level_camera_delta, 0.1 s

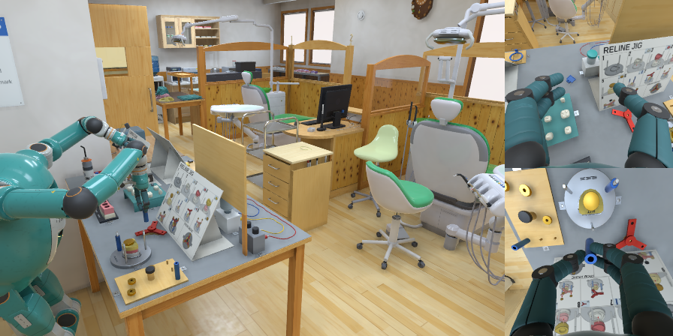R -419 603 1195, 1 100 3, -53 -2 85, 6, tips 0 -12 145, 12 10 146, -12 12 146. L -519 488 1554, 80 57 18, 25 -5 -97, 73, tips 0 46 145, 12 -45 147, -12 -44 147. Base. Camera 801, 0 35 94, 100 1 0

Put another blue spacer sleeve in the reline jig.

R490515511501496501494t500513494i500489495m500489495 L501501500500500500501t500501500i500499500m500500500 B500500500
